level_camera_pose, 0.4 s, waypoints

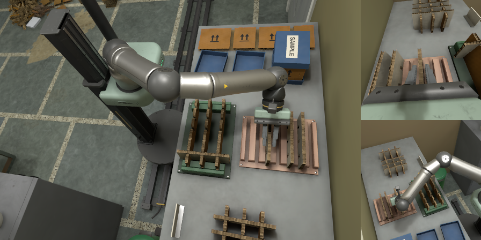R 133 862 317, -13 68 -73, -99 0 17, 21. Camera 1797, -19 88 44, 98 21 0
R533715329487568427401500517021

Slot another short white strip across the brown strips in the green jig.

R533715329487568427401500517007
